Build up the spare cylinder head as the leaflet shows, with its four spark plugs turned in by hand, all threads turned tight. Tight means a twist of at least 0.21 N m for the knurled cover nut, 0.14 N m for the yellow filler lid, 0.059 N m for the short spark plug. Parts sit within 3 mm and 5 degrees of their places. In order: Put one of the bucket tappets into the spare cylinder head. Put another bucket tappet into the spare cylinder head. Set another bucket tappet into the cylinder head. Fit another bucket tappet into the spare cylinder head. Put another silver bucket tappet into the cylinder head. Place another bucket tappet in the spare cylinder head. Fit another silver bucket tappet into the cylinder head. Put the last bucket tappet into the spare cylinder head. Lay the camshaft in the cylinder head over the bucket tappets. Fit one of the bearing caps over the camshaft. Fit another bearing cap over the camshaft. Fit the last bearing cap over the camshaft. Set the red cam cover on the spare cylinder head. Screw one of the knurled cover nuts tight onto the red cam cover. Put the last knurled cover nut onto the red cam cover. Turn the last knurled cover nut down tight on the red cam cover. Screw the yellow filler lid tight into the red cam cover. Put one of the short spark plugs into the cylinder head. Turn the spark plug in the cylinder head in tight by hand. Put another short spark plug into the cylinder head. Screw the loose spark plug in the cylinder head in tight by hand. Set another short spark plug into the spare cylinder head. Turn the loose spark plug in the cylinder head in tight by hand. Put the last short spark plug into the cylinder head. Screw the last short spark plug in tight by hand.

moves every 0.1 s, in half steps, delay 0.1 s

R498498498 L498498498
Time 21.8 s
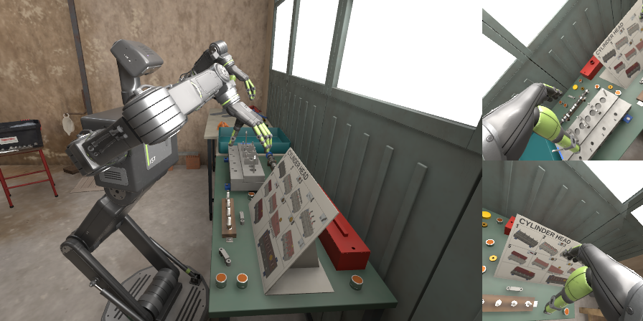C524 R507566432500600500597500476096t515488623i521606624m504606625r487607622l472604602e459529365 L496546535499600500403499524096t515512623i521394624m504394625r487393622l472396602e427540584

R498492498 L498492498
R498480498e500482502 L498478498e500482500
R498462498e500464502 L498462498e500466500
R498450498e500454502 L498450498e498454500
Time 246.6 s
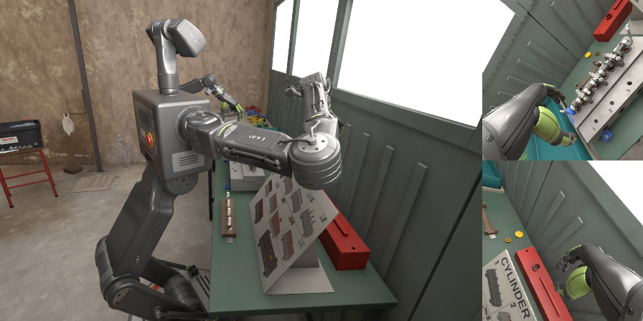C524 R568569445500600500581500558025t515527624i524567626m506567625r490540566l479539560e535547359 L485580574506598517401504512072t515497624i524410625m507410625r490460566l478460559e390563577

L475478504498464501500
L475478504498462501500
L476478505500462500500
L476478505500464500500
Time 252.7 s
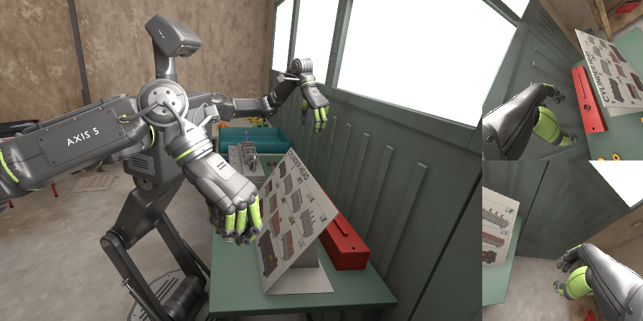C524 R498569333500600500591500459025t515527624i524567626m506567625r490540566l479539560e407547318 L565561476509599510462494592072t515497624i524410625m507410625r490460566l478460559e530559545

L498486488504536503500
L500486488504536501500
L500486488504536501500e517482476
L500486488504536501500e514474480
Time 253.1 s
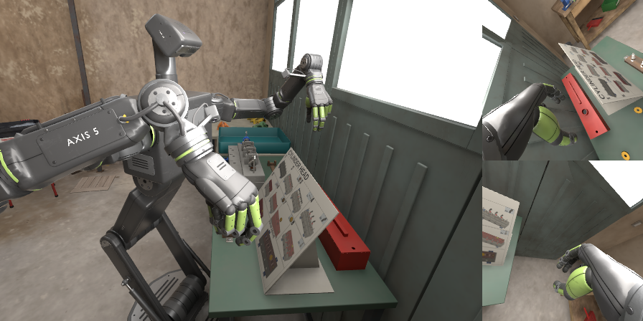C524 R498569333500600500591500459025t515527624i524567626m506567625r490540566l479539560e407547318 L566558472510599511493489599072t515497624i524410625m507410625r490460566l478460559e535558538

L501486490504536501500e515474476
L500486488504536501500e515474476
Re500500500 L500488488506534501500e513472474
L500486488506534501500e513472472
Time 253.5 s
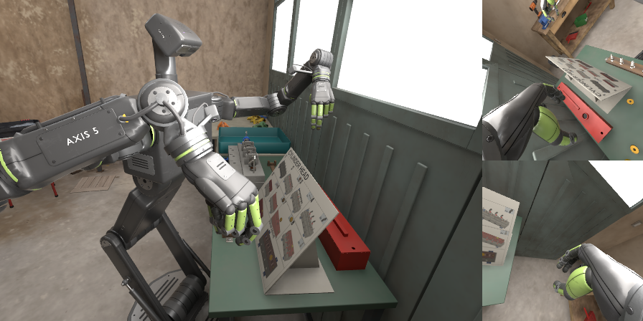C524 R498569333500600500591500459025t515527624i524567626m506567625r490540566l479539560e407547318 L567555470511599512520486597072t515497624i524410625m507410625r490460566l478460559e538552533

L499486490506536501500e509470477
L499486490506536499500e511470472
L501486490504536499500e510470470
L500488488504536499500e510470468
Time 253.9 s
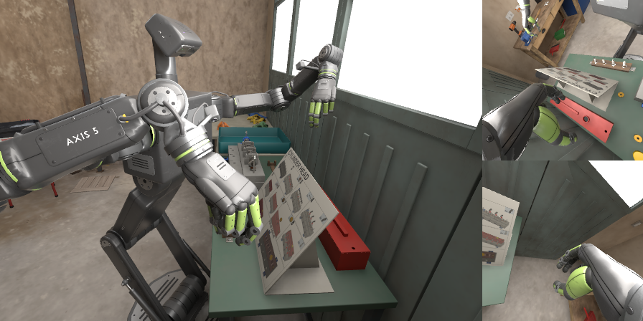C524 R498568333500600500591500459025t515527624i524567626m506567625r490540566l479539560e407547318 L567553467514598513542482589072t515497624i524410625m507410625r490460566l478460559e540546527

L500486488506534497500e505468475
L500486488506534497500e505466473
L498486488506536497500e501460476
L499486490506536497500e497456478
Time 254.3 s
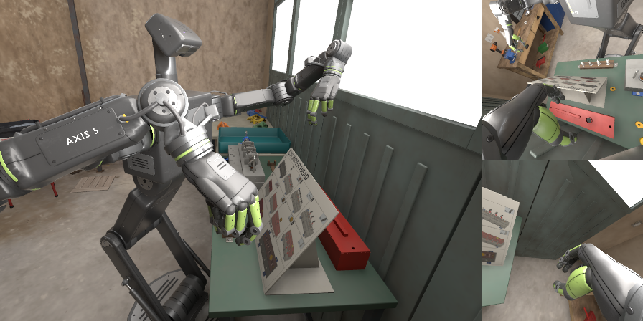C524 R498568333500600500591500459025t515527624i524567626m506567625r490540566l479539560e407547318 L568550464518598512567478571072t515497624i524410625m507410625r490460566l478460559e542539521

L501484490504536498500e493448479
L501486490504534498500e491448479
L498490486503534496500e491452477
L496498470503534496500e495462464
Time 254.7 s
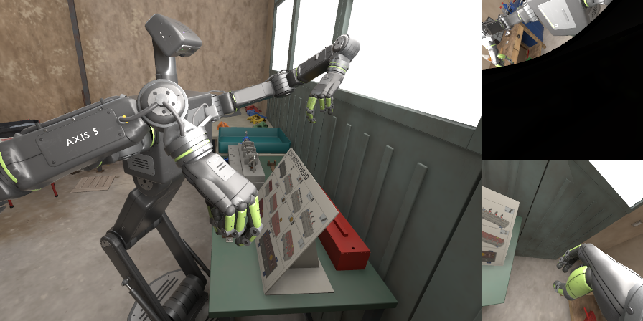C524 R498569333500600500591500459025t515527624i524567626m506567625r490540566l479539560e407547318 L569547461523597510583475550072t515497624i524410625m507410625r490460566l478460559e540528517

L494512456504532498500e499474458
L496544452504522498500e506494465
L502576455502514498500e511522478
L508594465500510498500e516536484
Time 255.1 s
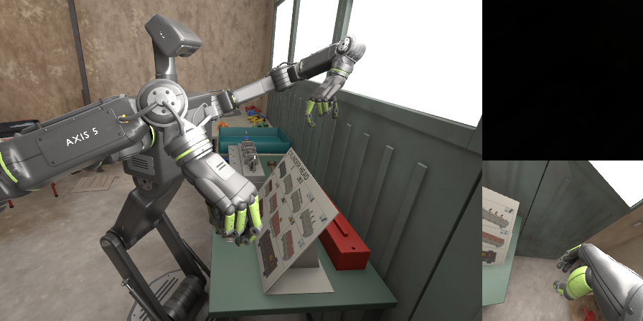C524 R498569333500600500591500459025t515527624i524567626m506567625r490540566l479539560e407547318 L569551452527596508591472530072t515497624i524410625m507410625r490460566l478460559e540523510

L511602474500510498500e517542488
L512602480500510498500e516544486
L509602479500510500500e514546482
L511604478500510500500e513548478
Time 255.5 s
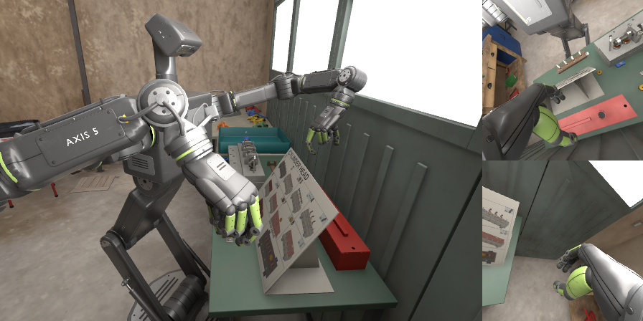C524 R498569333500600500591500459025t515527624i524567626m506567625r490540566l479539560e407547318 L571573445529596506593471522072t515497624i524410625m507410625r490460566l478460559e544531506

L511600478500508498500e513546474
L511600478500508498500e509546475
L512602480500510498500
L512602480500510498500
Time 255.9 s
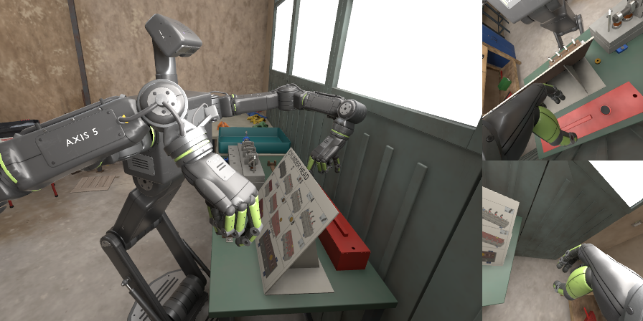C524 R498569333500600500591500459025t515527624i524567626m506567625r490540566l479539560e407547318 L574596440529595505594470515072t515497624i524410625m507410625r490460566l478460559e546541501

L510598483500508498500
L505580491
L502556498500502498500
L498526502
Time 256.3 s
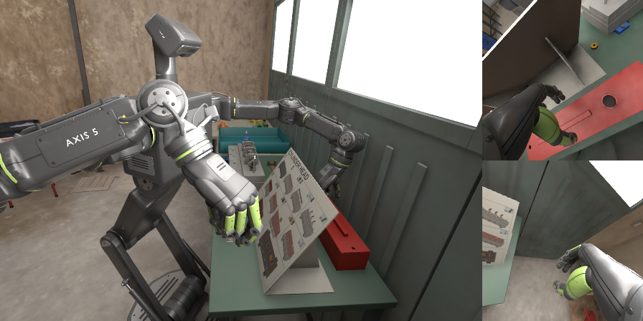C524 R498569333500600500591500459025t515527624i524567626m506567625r490540566l479539560e407547318 L576618436530595504595469510072t515497624i524410625m507410625r490460566l478460559e547553495

L499506504
hold
hold
L499516504
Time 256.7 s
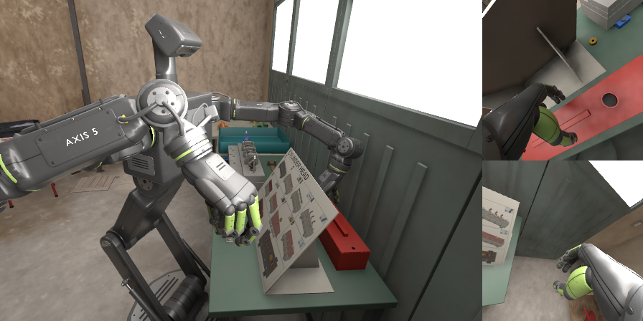C524 R497569333500600500591500459025t515527624i524567626m506567625r490540566l479539560e407547318 L576621436531595503595469509072t515497624i524410625m507410625r490460566l478460559e547555495

L499534508498502500500
L499540506
L501534504
L498520502500500500500
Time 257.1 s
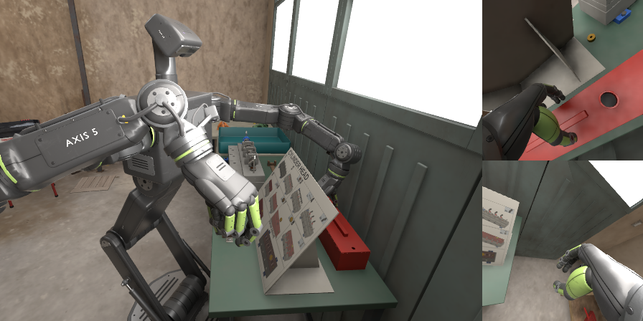C524 R498569333500600500591500459025t515527624i524567626m506567625r490540566l479539560e407547318 L576627437531595502595469509072t515497624i524410625m507410625r490460566l478460559e547558495

hold
L498498502
hold
hold
hold
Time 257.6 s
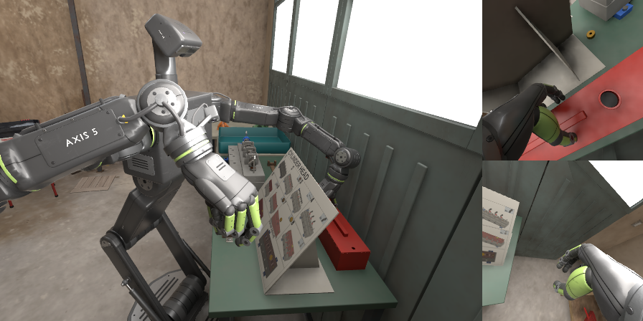C524 R498569333500600500591500459025t515527624i524567626m506567625r490540566l479539560e407547318 L576630437531595503595469509072t515497624i524410625m507410625r490460566l478460559e547560494

hold
L501498504
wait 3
L496498502t500495500i500506500m499505500
hold
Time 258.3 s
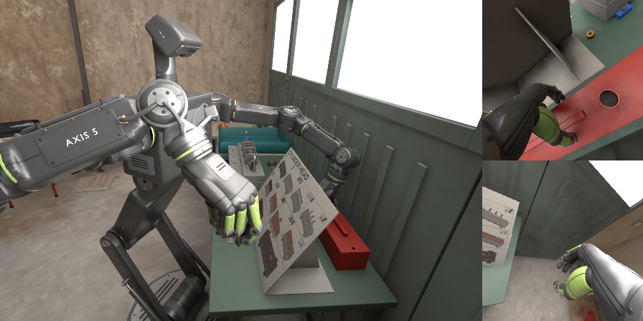C524 R498569333500600500591500459025t515527624i524567626m506567625r490540566l479539560e407547318 L576630437531595503595469509072t515497624i524410625m507410625r490460566l478460559e547560494

Li500506500m500505500
L499500504t500496500i500505500m500505500
Lt500496500i500505500m500505500
Lt500495500i500505500m500505500
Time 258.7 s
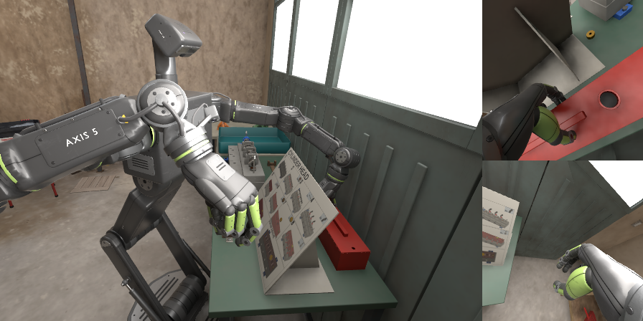C524 R498569333500600500591500459025t515527624i524567626m506567625r490540566l479539560e407547318 L576630437531595503595469509061t515493624i524418625m506417625r490460566l478460559e547560495

Li500501500m500505500
Lt500495500m501500500
Lt500495500i500499500m500499500
Lt500498500i500501500m500501500
Lt501486499i499507499m499508498r500500498l501500499
L498498502t502474497i499513499m499514497r500500497l501500497
Lt503465493i498517497m499517495
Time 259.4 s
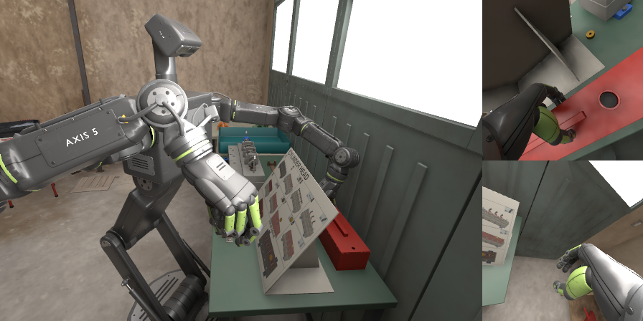C524 R498569333500600500591500459025t515527624i524567626m506567625r490540566l479539560e407547318 L576630437531595503595469509055t515490624i524420625m506420625r490460565l479460559e547560495

Lr500500497
Lt503467492i499518496m500518495r500500497l500500498
L500502502i499518497l501500498
Lr500500497l501499498
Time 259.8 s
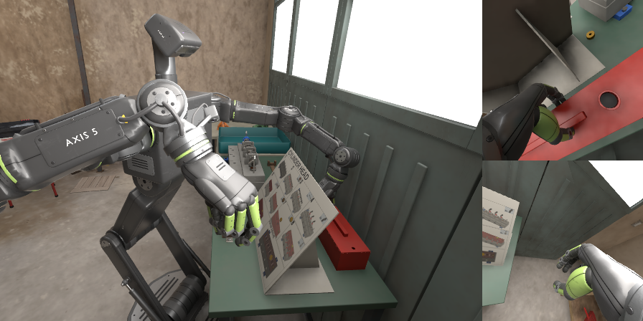C524 R498569333500600500591500459025t515527624i524567626m506567625r490540566l479539560e407547318 L576630437531595503595469509050t515487624i524422625m506422625r490460562l479460556e547559495

Lt502467492r500500497l500499498
hold
L501500504r500499497l500500498
L500496502
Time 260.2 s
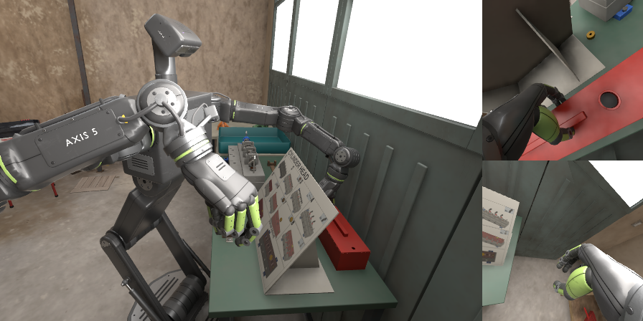C524 R497569333500600500591500459025t515527624i524567626m506567625r490540566l479539560e407547318 L576630437531595503595469509050t515487624i524422625m506422625r490460559l479459553e547559495

L500490502l500499498
L500482502
L498470502500500500500r499499499
L498460502e502476500
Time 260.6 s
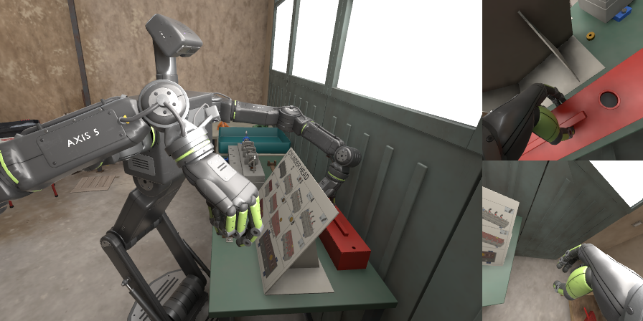C524 R498569333500600500591500459025t515527624i524567626m506567625r490540566l479539560e407547318 L576629437530595503595470509049t515486624i524422625m506422625r491459557l478459551e547559495

L496454501
L496460502
L496476502
hold
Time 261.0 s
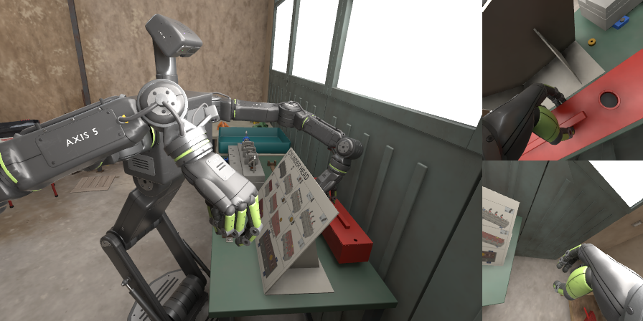C524 R498569333500600500591500459025t515527624i524567626m506567625r490540566l479539560e407547318 L576622437530595503595470509049t515486624i524422625m506422625r490458556l478458551e547555496

hold
hold
L497466506
L498436512500498500500
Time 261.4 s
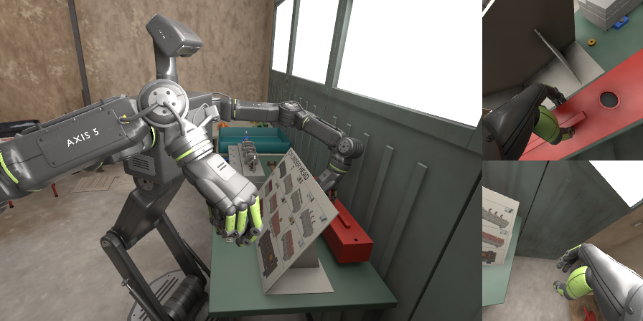C524 R498569333500600500591500459025t515527624i524567626m506567625r490540566l479539560e407547318 L576622437530595503595470509049t515486624i524422625m506422625r490458556l478458551e547555496

L496410515
L494398515e498454514
L494390515e497444508
L494390517500498500500e497448504
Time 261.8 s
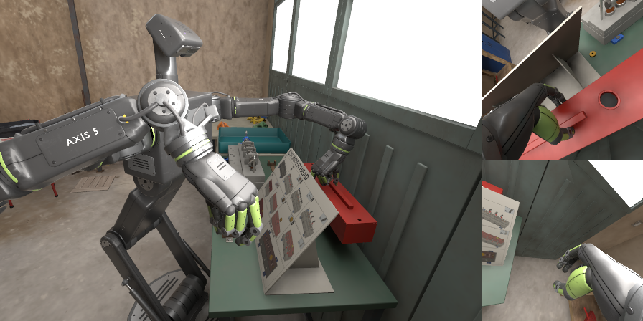C524 R498568333500600500591500459025t515527624i524567626m506567625r490540566l479539560e407547318 L576602440529596503595470509048t515486624i524422625m506422625r490458556l478458551e547547499

L492392517e495454505
L492392515500498498500e492454503
L488394518500494498500e491452505
L481394523500488498500e489454511
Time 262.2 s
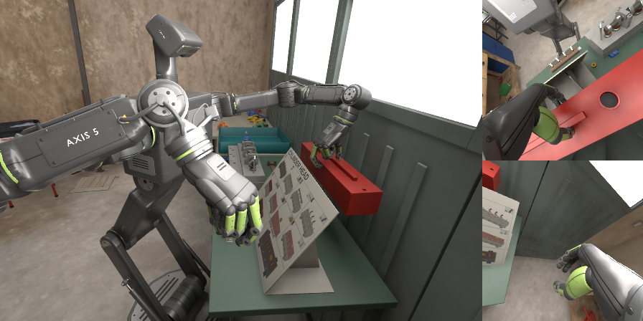C524 R498569333500600500591500459025t515527624i524567626m506567625r490540566l479539560e407547318 L575580443529596503595471511048t515486624i524422625m506422625r490458556l478458551e545537502

L470402530500480500500e487458526
L458414536500474500500e485464538
L450430539502470498500e482470549
L446444539500466500500e481478555
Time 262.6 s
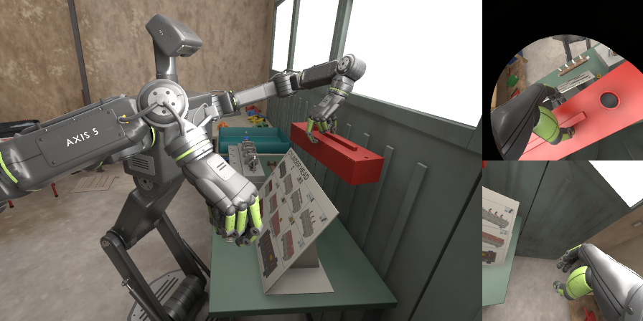C524 R498569333500600500591500459025t515527624i524567626m506567625r490540566l479539560e407547318 L568561449528596508592471526048t515486624i524422625m506422625r490458556l478458551e542528508

L446458537500464500500e481486555
L448466535500464500500e479490555
L448472535500464500500e477492555
L448476535500464500500e475492554
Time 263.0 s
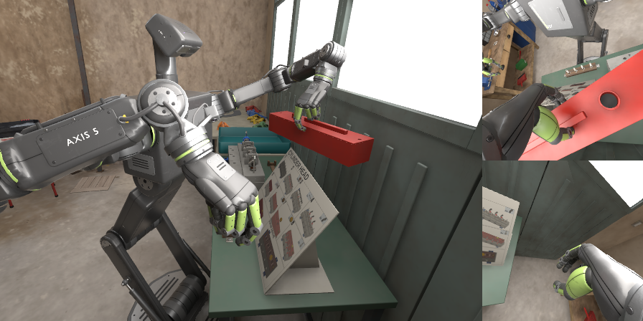C524 R498569333500600500591500459025t515527624i524567626m506567625r490540566l479539560e407547318 L558554457526596515583471547048t515486624i524422625m506422625r490458556l478458551e538525521

L448478533500464500500
L449478531500466500500
L454480522500466500500
L461484513500464500500
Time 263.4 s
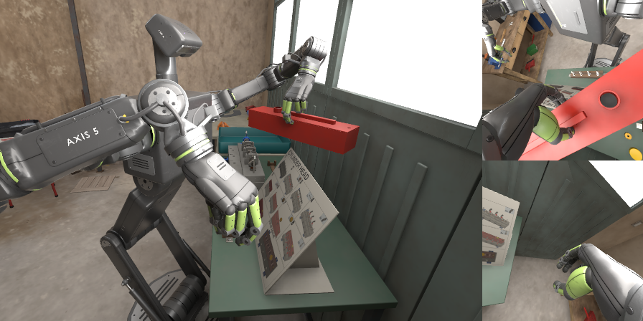C524 R498569333500600500591500459025t515527624i524567626m506567625r490540566l479539560e407547318 L545550465520596521566471570048t515486624i524422625m506422625r490458556l478458551e532524532

L468488500500464500500
L474492489500466500500
L483496476500466500500e496488499
L490498469502468500500e499482490
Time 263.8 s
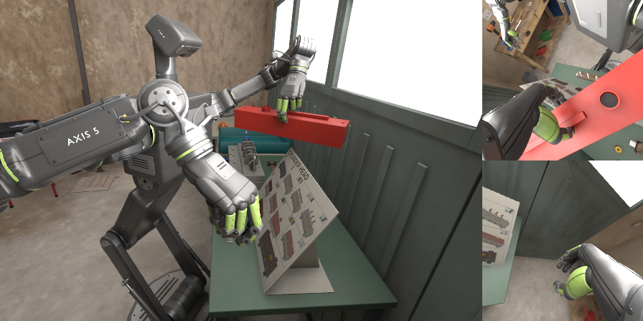C524 R498569333500600500591500459025t515527624i524567626m506567625r490540566l479539560e407547318 L539549464513596525545472585048t515486624i524422625m506422625r490458556l478458551e529524537

L496500466502474500500e502484486
L498500470500478500500e504488483
L498498482500488498500e503492490
hold
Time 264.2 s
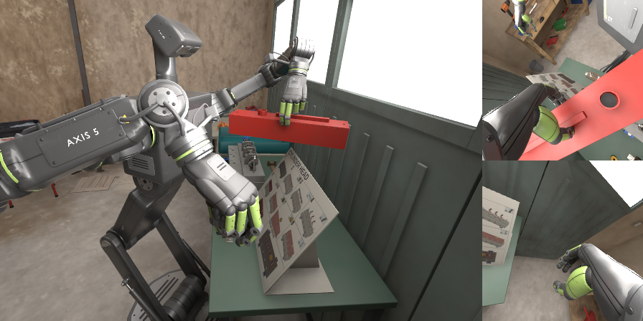C524 R498569333500600500591500459025t515527624i524567626m506567625r490540566l479539560e407547318 L539551457508596527528472592048t515486624i524422625m506422625r490458556l478458551e530521535

hold
hold
L498492502502500500500
hold
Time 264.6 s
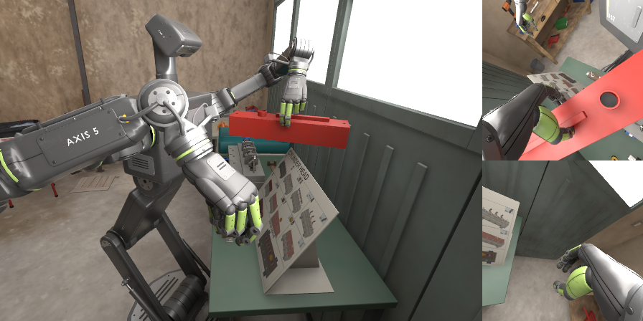C524 R498569333500600500591500459025t515527624i524567626m506567625r490540566l479539560e407547318 L539551457509596527528471592048t515486624i524422625m506422625r490458556l478458551e530521534

B500500506
B500500516
B500500529
B500500540
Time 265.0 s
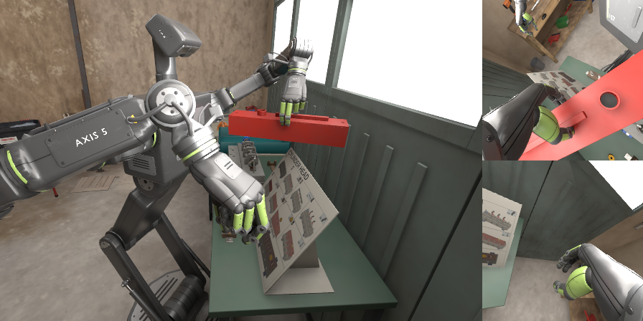C524 R500569334500600500592500461025t515527624i524567626m506567625r490540566l479539560e410547317 L539551459508596528526471592048t515486624i524422625m506422625r490458556l478458551e528520536

B500500549
B500500557
B500500565
L496494500 B500500572
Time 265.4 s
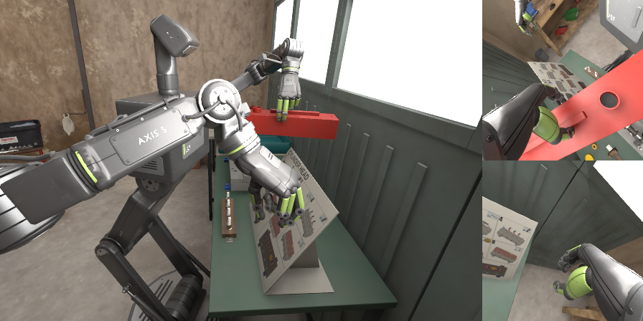C524 R516569345500600500597500475025t515527624i524567626m506567625r490540566l479539560e429547315 L536551474504596529512471595048t515486624i524422625m506422625r490458556l478458551e515520548

B500500575
B499500576
B499501577
B500501575
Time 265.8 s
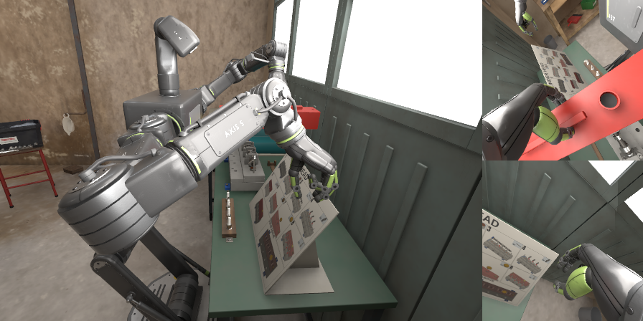C524 R540569368500600500600500500025t515527624i524567626m506567625r490540566l479539560e460547317 L527551498496596529488471595048t515486624i524422625m506422625r490458556l478458551e490520564

B500500572
B500500568
B500500561
B500500551
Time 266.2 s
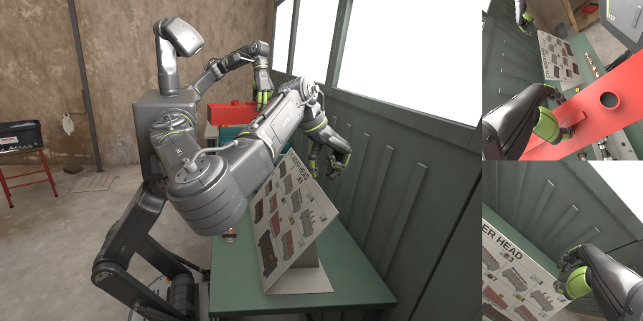C524 R554569390500600500598500519025t515527624i524567626m506567625r490540566l479539560e488547326 L516551515491596527470471591048t515486624i524422625m506422625r490458556l478458551e464521573

B500500542
B500500532
B500500520
B500500508
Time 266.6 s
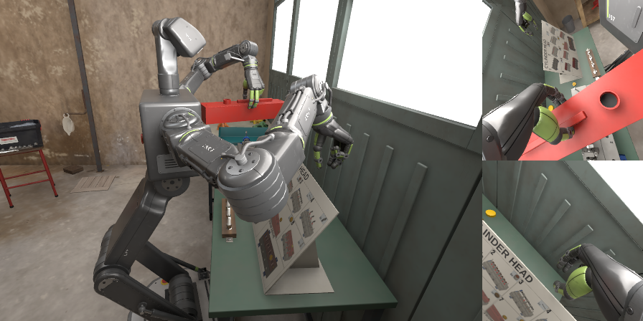C524 R561569408500600500594500533025t515527624i524567626m506567625r490540566l479539560e505547334 L506551526487596526457471586048t515486624i524422625m506422625r490458556l478458551e447520576

hold
hold
L500498503502494501500
L502504507502484501500
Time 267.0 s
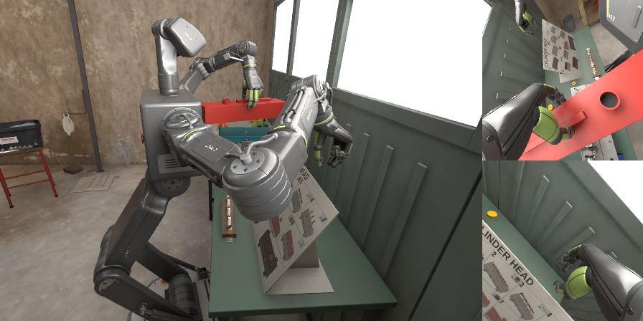C524 R561569408500600500594500534025t515527624i524567626m506567625r490540566l479539560e506547335 L505551526487596526456471585048t515486624i524422625m506422625r490458556l478458551e445520576

L505510514500476500500
L509514519501470498500
L510518520501466498500
L512518521501464498500
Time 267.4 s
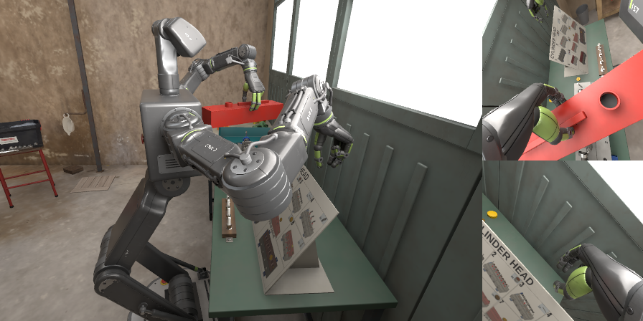C524 R561569408500600500594500534025t515527624i524567626m506567625r490540566l479539560e506547335 L507555529482596523441471575048t515486624i524422625m506422625r490458556l478458551e443522577

L512518521502462501500
L511518518502462501500
L511518518500464500500e490502503
L512520521500464500500e490502503
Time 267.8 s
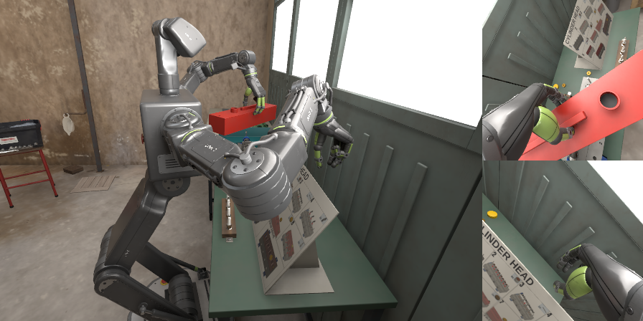C524 R561569408500600500594500534025t515527624i524567626m506567625r490540566l479539560e506547335 L510560534476596517422471556048t515486624i524422625m506422625r490458556l478458551e441524578

L511518523503464500500e493502502
L512518521503464500500e496502502
L512518521502464501500e496502502
L510518520500464500500e496502502
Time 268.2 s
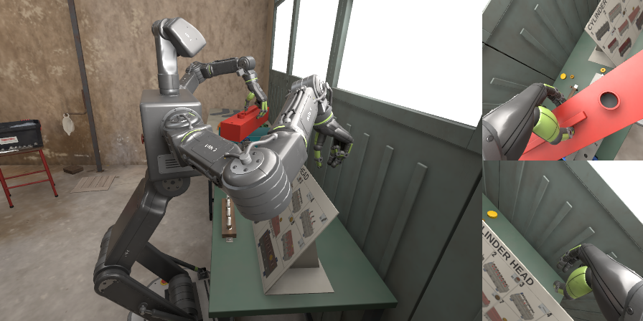C524 R561569408500600500594500534025t515527624i524567626m506567625r490540566l479539560e506547335 L513566539473596510410471532048t515486624i524422625m506422625r490458556l478458551e439525579

L510518520500464500500e499502502
L510520520502464501500t504468492i498518496r500499499e502502501
L512526521502464501500e504504501
L510534520502466501500e503506502
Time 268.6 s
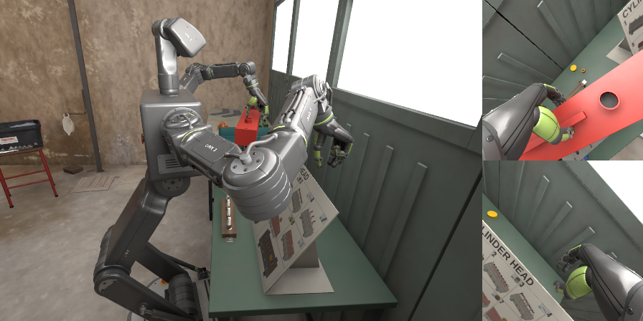C524 R561569408500600500594500534025t515527624i524567626m506567625r490540566l479539560e506547335 L515572543471596502404471506048t515486624i524422625m506422625r490458556l478458551e439526579

L506538512502476501500e502508504
L501538506500488500500e503510502
L500520500t500468492m499516496r500499500e502504501
hold
